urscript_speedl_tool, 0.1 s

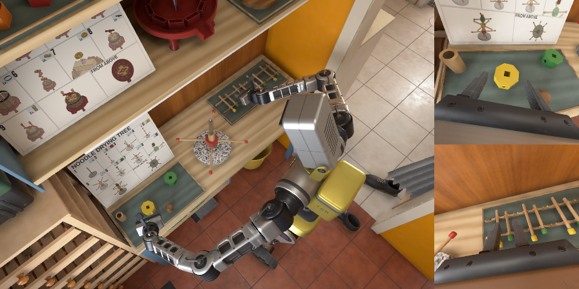R 90 1341 961, -50 64 58, 76 0 65, 26. L -348 1403 343, -29 64 71, 93 1 37, 78. Base. Camera 1471, -2 90 44, 100 2 0

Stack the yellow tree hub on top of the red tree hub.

speedl(in_tool([0.000, 0.000, 0.000, 0.00, 0.00, 0.00]), a=5) # right
rq_move(196) # right
speedl(in_tool([-0.018, 0.009, 0.093, 0.02, -0.03, -0.11]), a=5) # left
rq_move(75) # left
set_base([0.000, 0.000, 0.00])
